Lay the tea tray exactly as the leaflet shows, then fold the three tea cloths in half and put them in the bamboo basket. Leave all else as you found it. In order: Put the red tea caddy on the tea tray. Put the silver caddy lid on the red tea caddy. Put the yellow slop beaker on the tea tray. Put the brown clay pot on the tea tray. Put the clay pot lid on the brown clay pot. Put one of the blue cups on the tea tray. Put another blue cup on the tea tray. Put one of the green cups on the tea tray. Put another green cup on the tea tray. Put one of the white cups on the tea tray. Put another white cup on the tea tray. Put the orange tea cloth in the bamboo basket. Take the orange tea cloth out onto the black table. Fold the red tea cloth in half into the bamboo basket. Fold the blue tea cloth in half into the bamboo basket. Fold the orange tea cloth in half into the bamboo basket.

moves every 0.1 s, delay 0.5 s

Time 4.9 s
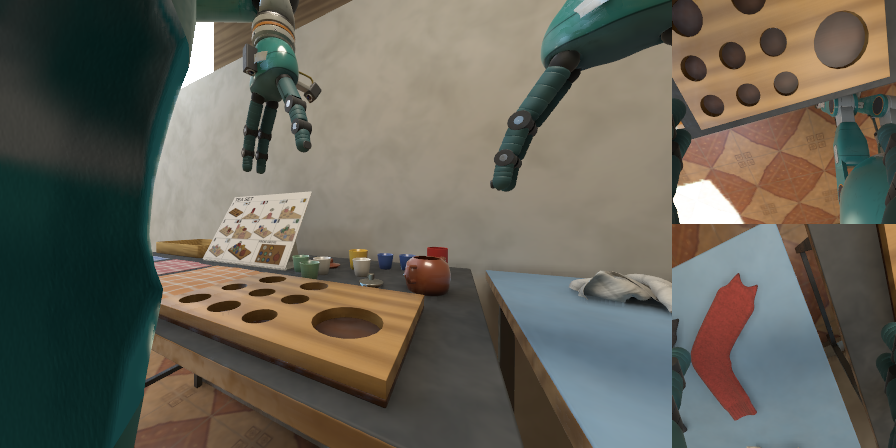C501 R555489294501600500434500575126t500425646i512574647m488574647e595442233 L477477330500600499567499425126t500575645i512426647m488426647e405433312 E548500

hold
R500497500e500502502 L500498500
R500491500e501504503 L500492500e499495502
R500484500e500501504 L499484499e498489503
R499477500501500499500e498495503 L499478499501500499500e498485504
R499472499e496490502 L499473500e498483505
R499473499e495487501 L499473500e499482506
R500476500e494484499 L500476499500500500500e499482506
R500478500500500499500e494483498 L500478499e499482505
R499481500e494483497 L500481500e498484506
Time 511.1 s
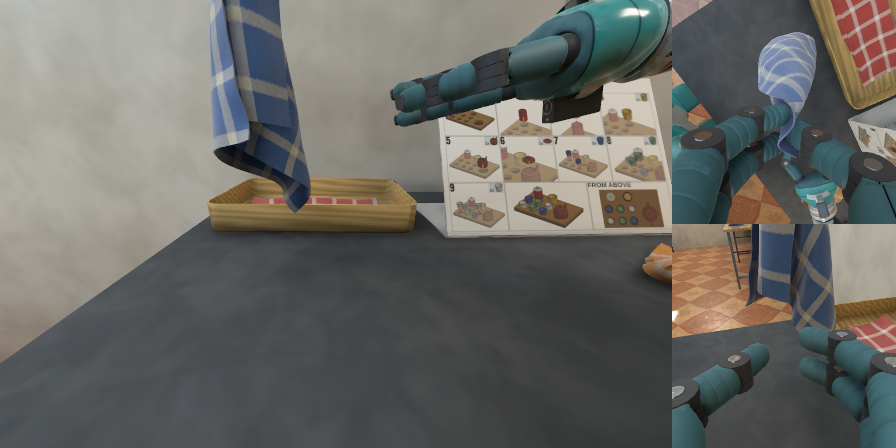C522 R515492307405526516516500599020t500481646i512518646m488518647e630461257 L479437315501600500547500588000t500509647i512496647m488496648e420398271 E500523

hold
hold
hold
hold
hold
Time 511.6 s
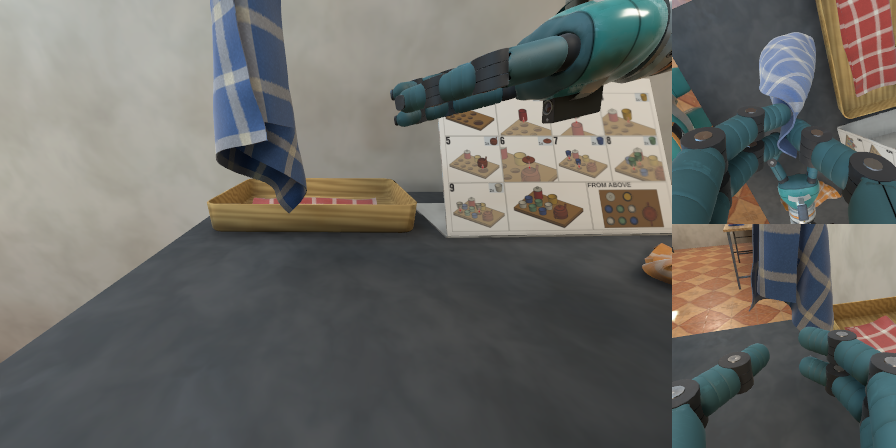C522 R515492307405526516516500599020t500481646i512518646m488518647e630461257 L479437315501600500535500594000t500509647i512496647m488496648e420398271 E500523

hold
hold
hold
hold
hold
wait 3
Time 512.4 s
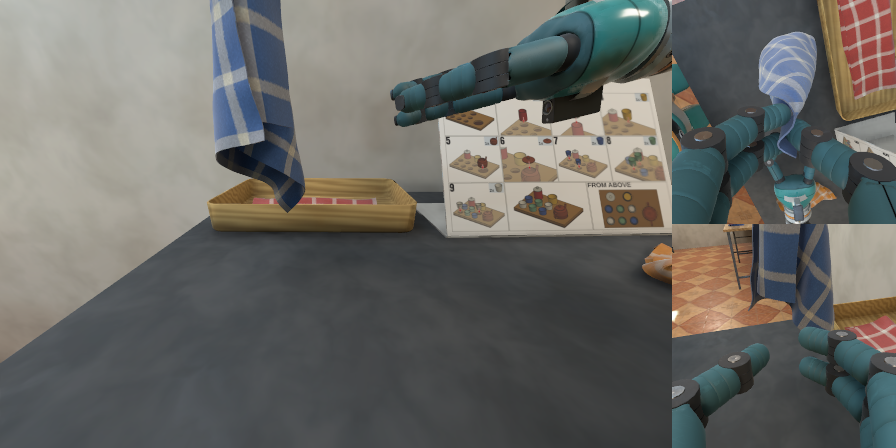C522 R515492307405526516516500599020t500481646i512518646m488518647e630461257 L479437315501600500534500594000t500509647i512496647m488496648e420398271 E500523

R497500499t500503499i500499500m500499500
R494500497t500506498i500497499m500496499
R492500496t500502500i500499500m500499500
R491500495500501501500t500504499i500497499m500496499
R488500494t500499500i500500501m500499500e498508505
R486500493500501501500t500504499i500497499m500497499e497508507
R484500492501501501500t500498501i500499501m500500501e494506510 L500500500
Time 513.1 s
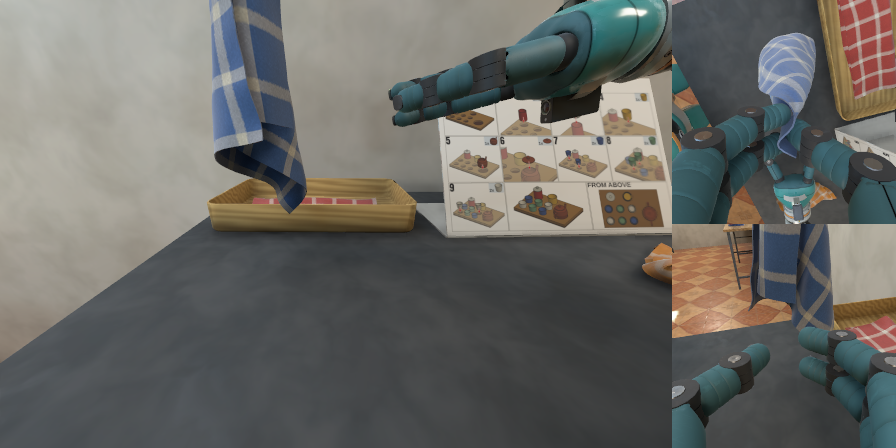C522 R513492307405526516516500599017t500483645i512517646m488517647e630461257 L479437315501600500534500594000t500509647i512496647m488496648e420398271 E500523

R482500492501501501500
R481499492500501502500
R482500492500501502500
R483501493
R483501494500501501500
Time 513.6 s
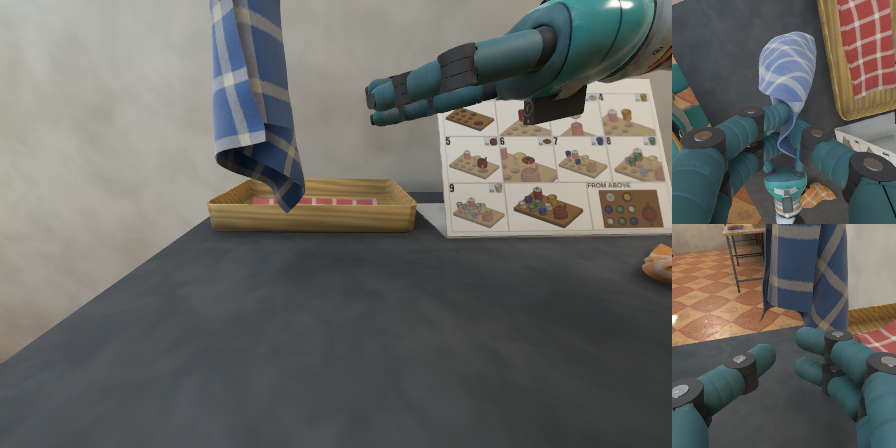C523 R509496301405524518518500598011t500487644i512515646m488514646e630468259 L481441313501600500534500594000t500509647i512496647m488496648e422402270 E500523

R484501496
R486502499
R488503501
R489503502
R491502502
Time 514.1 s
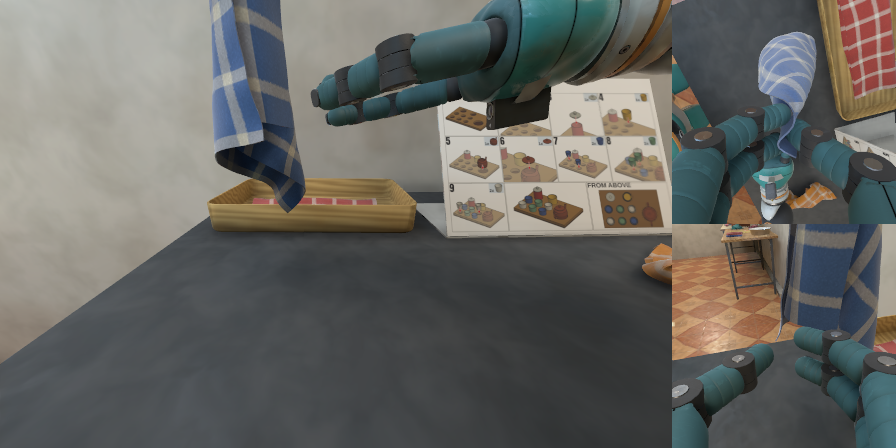C522 R496492299404521519520500598014t500484646i512515647m488515647e622461270 L479437315501600500534500594000t500509647i512496647m488496648e420398271 E500523

R492501501
R494500501
R496501501
hold
R499500500
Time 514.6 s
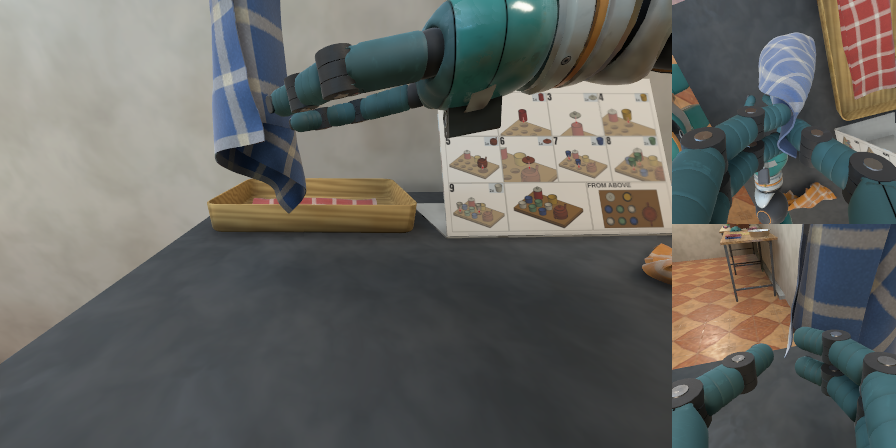C522 R490494300404521519520500598014t500484646i512515647m488515647e616460277 L479437315501600500534500594000t500509647i512496647m488496648e420398271 E500523

hold
hold
R499500501
R497501502
R495501502
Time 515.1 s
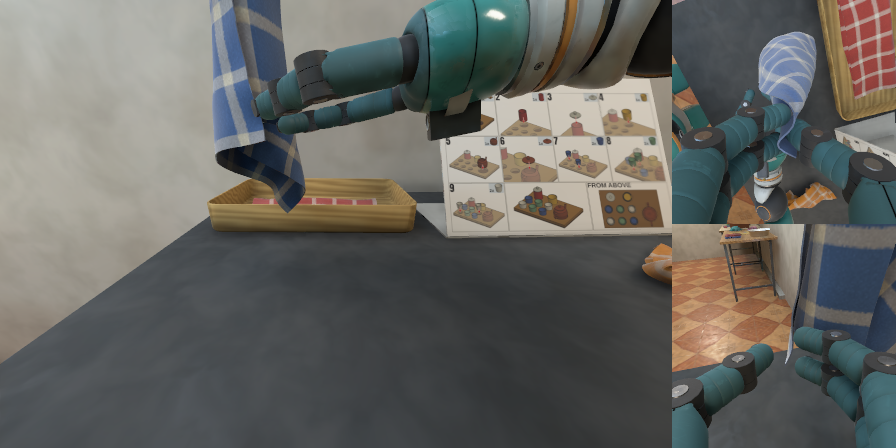C522 R488494300404521520520500598014t500484646i512515647m488515647e614459280 L479437315501600500534500594000t500509647i512496647m488496648e420398271 E500523

R494501503
R493502503
R492502502
R492502502e491495508
R493502502e490493508
R494502502
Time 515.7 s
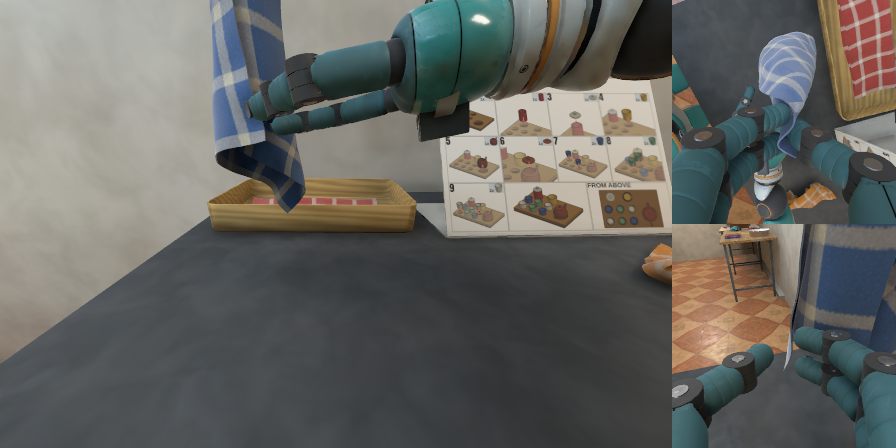C522 R486494301404521520520500598014t500484646i512515647m488515647e612459281 L479437315501600500534500594000t500509647i512496647m488496648e420398271 E500523

R495501501
R496500501
R497501501
hold
hold
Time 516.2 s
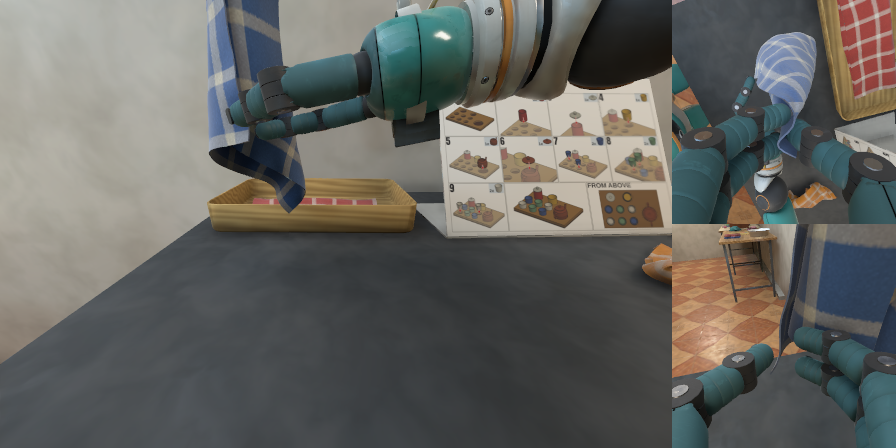C522 R482496302404521519520500598014t500484646i512515647m488515647e608458286 L479437315501600500534500594000t500509647i512496647m488496648e420399271 E500523

hold
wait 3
R501500499 L500500500499500499500
R502499499 L500499500499500498500
R502499500 L499499500499500497500
R503499499 L499499500499500496500
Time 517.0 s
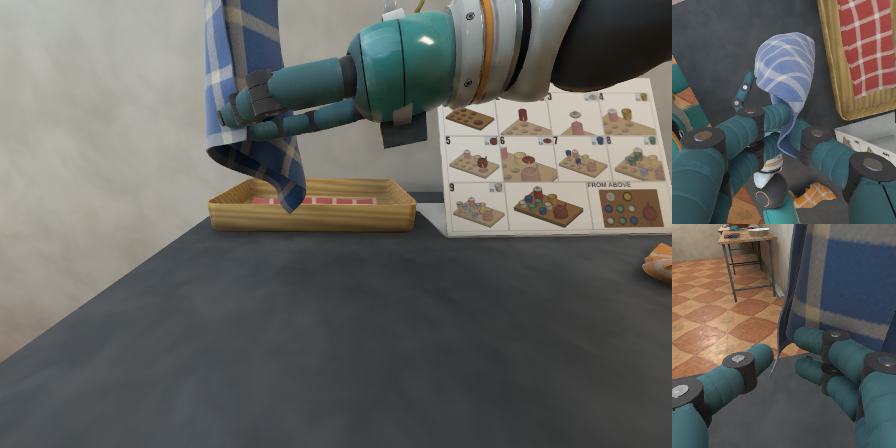C522 R480495303404521520520500598014t500484646i512515647m488515647e606457287 L479437315501600500534500594000t500509647i512496647m488496648e420398271 E500523

R504499499 L499500500498500495500
R505499499 L499500500498500494500
R505499499 L499499501498500493500
R506499499 L499499501497500492500
R506499499 L499499500497500492500
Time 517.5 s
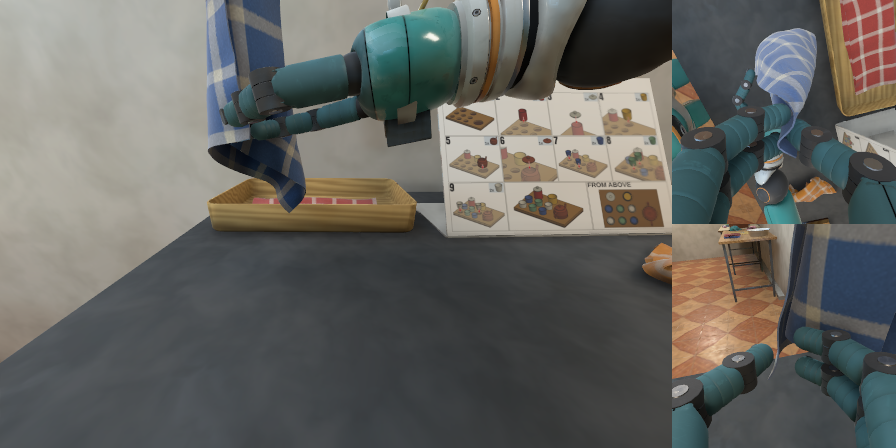C522 R481495302404521520520500598014t500484646i512515647m488515647e607457286 L479437315505600498534500594000t500509647i512496647m488496648e419399272 E500523

R507499498 L499499500497500492500
R507498498 L499499501497500492500
R507498499 L499500501497500492500
R507498499 L499499500497500492500
R507499498 L499499500497500492500
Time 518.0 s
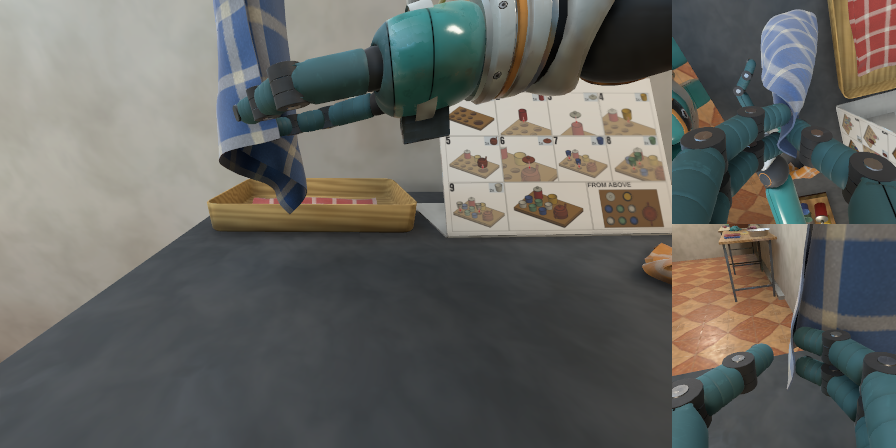C522 R484494302404521520520500598014t500484646i512515647m488515647e610457283 L479436315519598494534500594000t500509647i512496647m488496648e413402272 E500523

R506499499 L498499500497500492500
R505498499 L499500501497500493500
R505499499 L499500501497500493500
R505499499 L499499500498500493500
R505499499 L499500500498500493500
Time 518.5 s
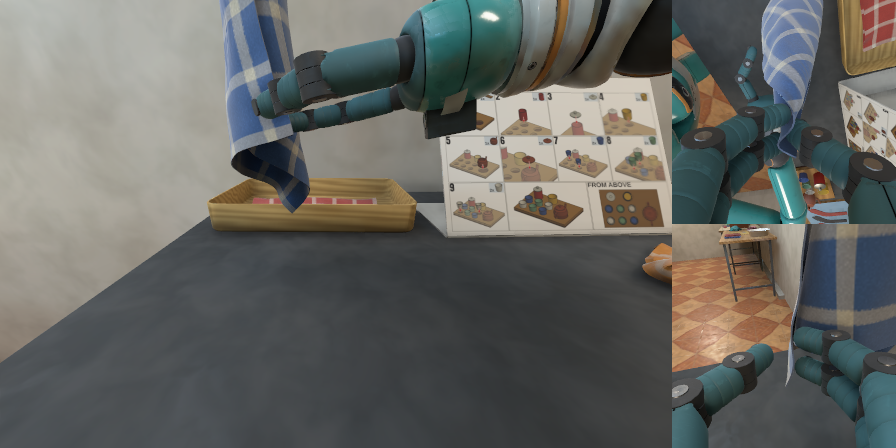C522 R488494301404521520520500598014t500484646i512515647m488515647e614458279 L478436315533593488533500594000t500509647i512496647m488496648e407406273 E500523

R504499499 L499500500498500494500
R504500499 L500500500498500495500
R503499499 L500499500498500496500
R503499499 L499500501499500497500
L499500500499500497500
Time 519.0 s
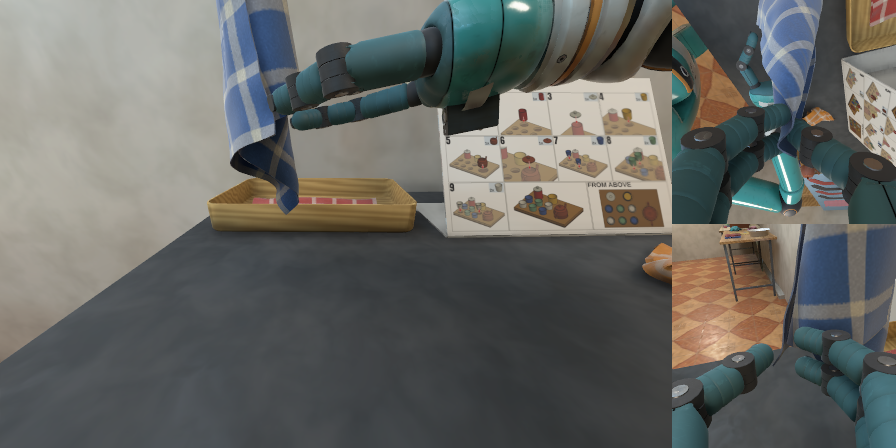C522 R491493300404521520520500598014t500484646i512515647m488515647e617458276 L478435315546587484533500594000t500509647i512496647m488496648e402410273 E500523

R502500500 L500500500499500497500
hold
R501500500 L500500500
hold
hold
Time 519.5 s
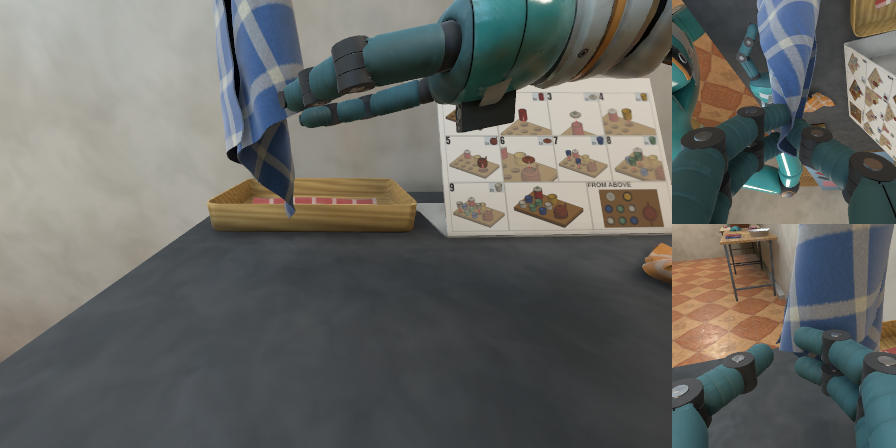C522 R493493300404521519520500598014t500484646i512515647m488515647e619459274 L478435315552583481533500594000t500509647i512496647m488496648e400412274 E500523

hold
hold
hold
hold
hold
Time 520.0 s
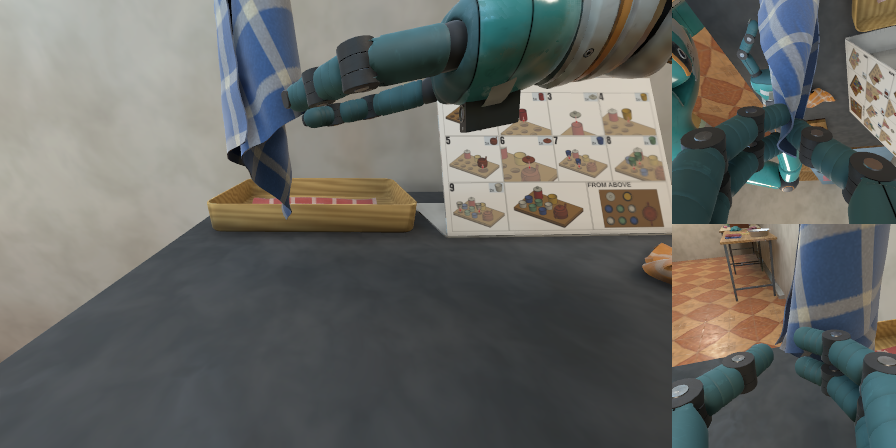C522 R493493300404521520520500598014t500484646i512515647m488515647e619459274 L478435315553582481534500594000t500509647i512496647m488496648e399412274 E500523

hold
hold
hold
hold
L500500500500500501500
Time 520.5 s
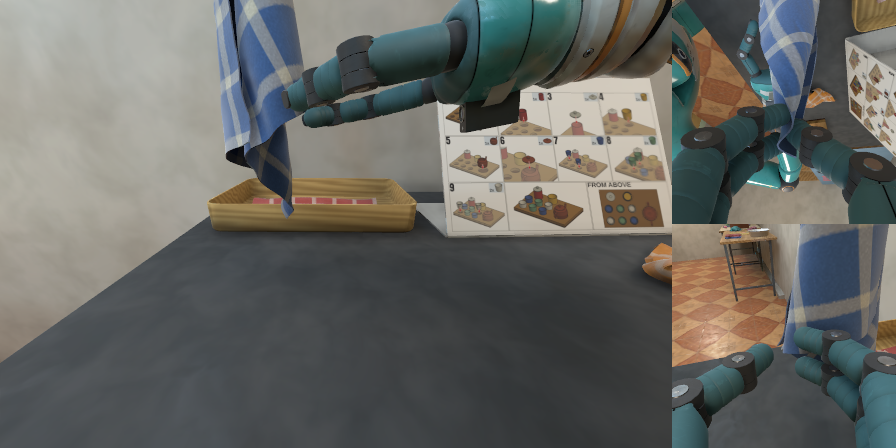C522 R493493300404521520520500598014t500484646i512515647m488515647e619459274 L478435315553582481533500594000t500509647i512496647m488496648e399412274 E500523

L500500500501500502500
L500500500502500504500
L500500500502500506500
L500500500502500507500
L500500501503500508500
L500500501503500509500e512489498
L501500500503500510500
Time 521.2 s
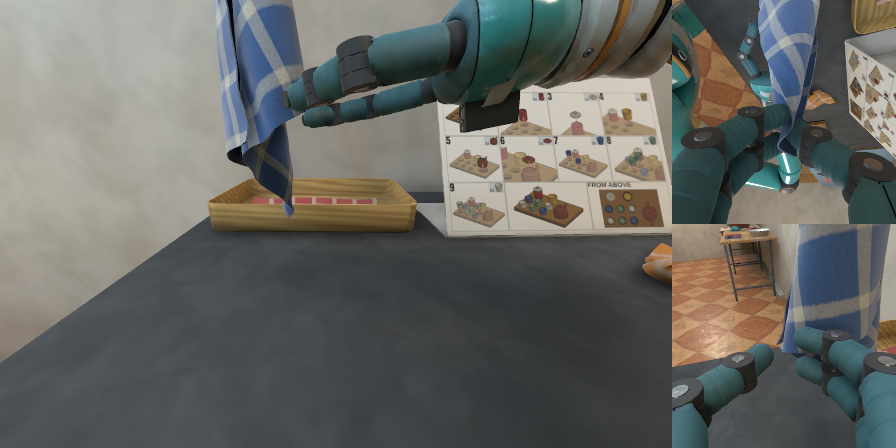C522 R493493300404521520520500598014t500484646i512515647m488515647e619459274 L478435315552584482533500594000t500509647i512496647m488496648e400411274 E500523

L500500500504500510500
L500501500504500510500
L500501500504500510500
L501500500504500511500
L500500500504500511500
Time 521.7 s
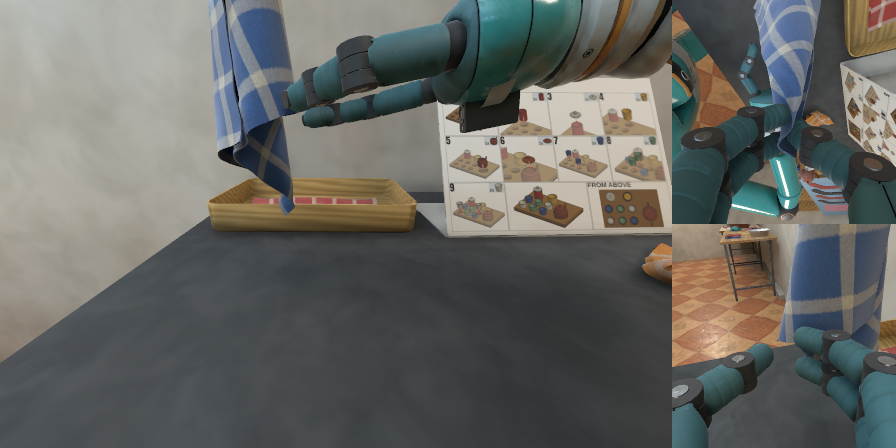C522 R493492300404521520520500598014t500484646i512515647m488515647e619459274 L478435315538591486533500594000t500509647i512496647m488496648e406406273 E500523

L500501501504500510500
L500501501503500510500
L500501500503500510500
L501500500504500510500
L501500500504500510500
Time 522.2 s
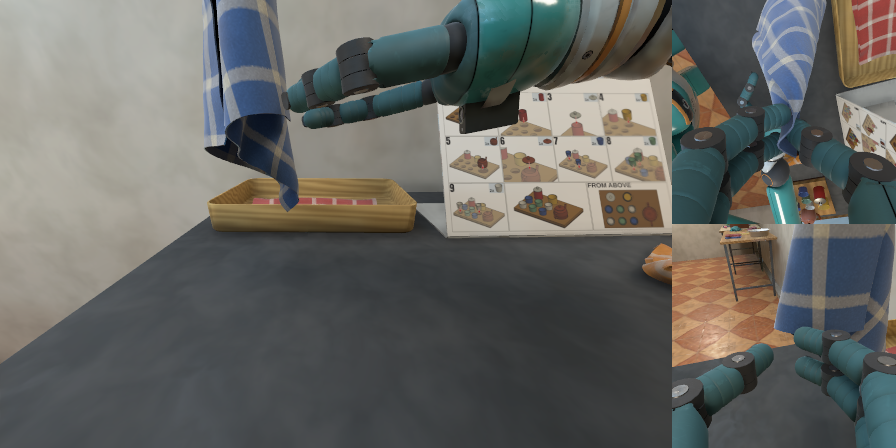C522 R493493300404521520520500598014t500484646i512515647m488515647e619459274 L477436316519598493534500594000t500509647i512496647m488496648e413402272 E500523

L500501500504500511500
L500501500504500511500
L500501500504500510500
L500501500503500510500e515493496
L500501501503500510500
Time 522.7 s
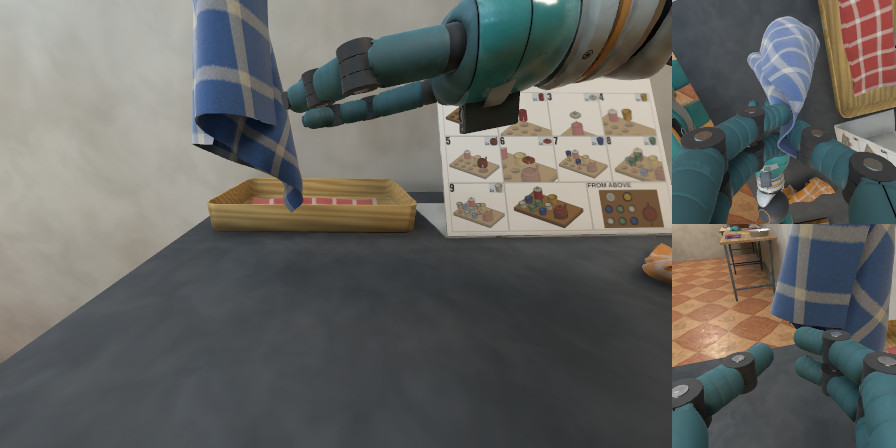C522 R493493300404521520520500598014t500484646i512515647m488515647e619459274 L477436316500600500534500594000t500509647i512496647m488496648e420399272 E500523

L501501500504500510500
L500502500504500510500
L500501500503500509500
L500501501503500508500
L500501501503500508500
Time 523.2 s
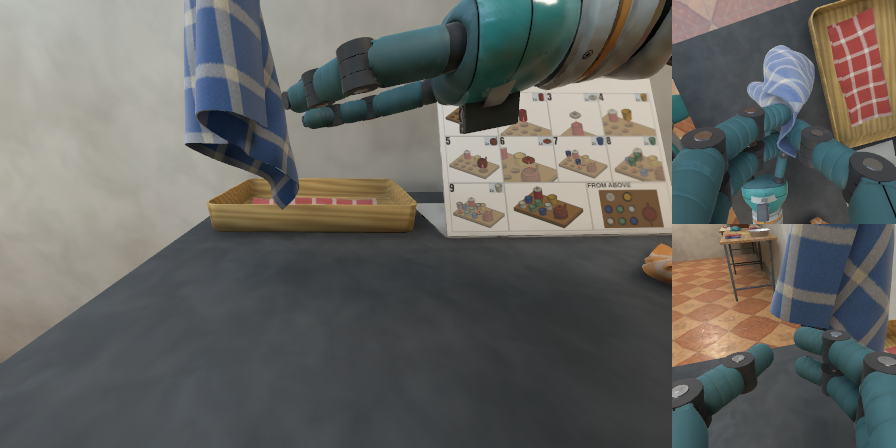C522 R493493300404521520520500598014t500484646i512515647m488515647e619459274 L476437316480598507534500594000t500509647i512496647m488496648e428396270 E500523

L500501500503500507500
L500500500502500506500
L500500500502500505500
L501501500501500504500
L500501500501500503500
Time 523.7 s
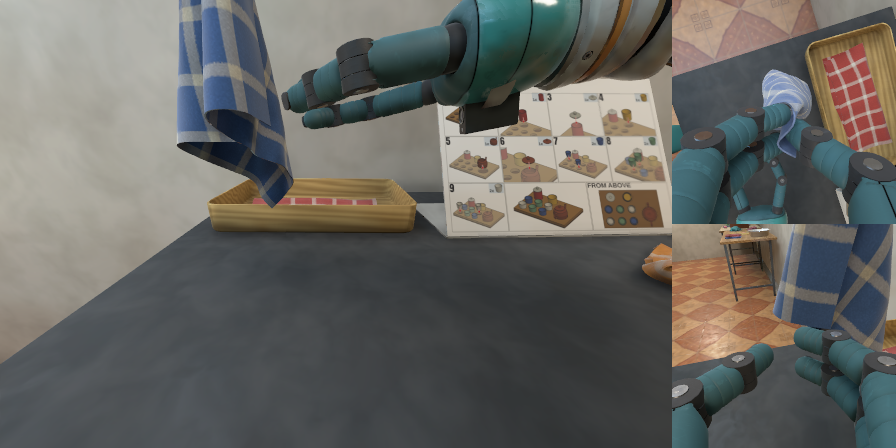C523 R495496298404521520520500598014t500484646i512515647m488515647e621463272 L478441315464592513534500594000t500509647i512496647m488496648e437398268 E500523

L500500500501500502500
hold
hold
hold
hold
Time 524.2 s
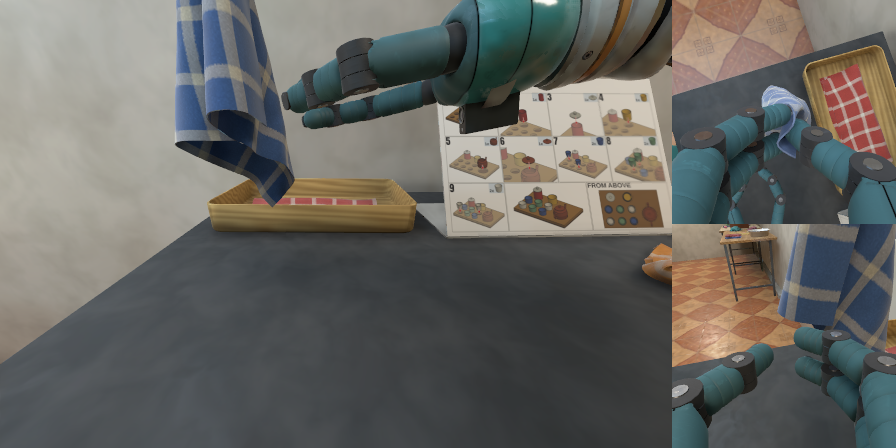C523 R495496298404521520520500598014t500484646i512515647m488515647e621463272 L478441315455588516534500594000t500509647i512496647m488496648e440397268 E500523

hold
hold
hold
hold
hold
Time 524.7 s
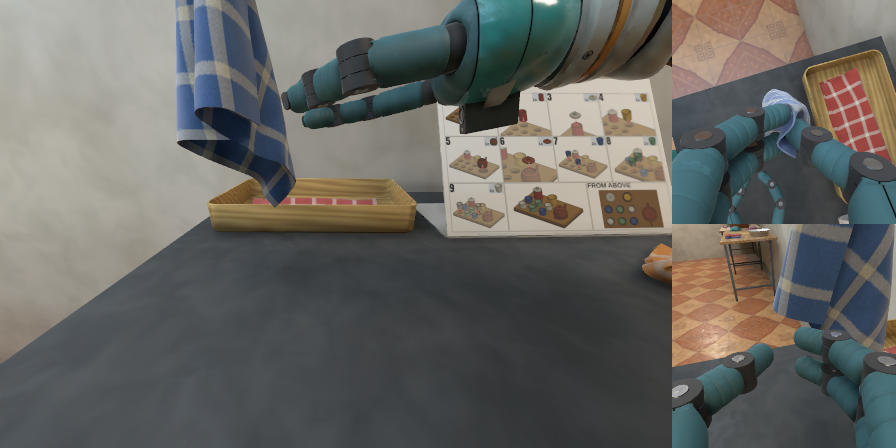C523 R495496298404521520520500598014t500484646i512515647m488515647e621463272 L478441315454587517534500594000t500509647i512496647m488496648e440397268 E500523

hold
hold
hold
hold
hold
hold
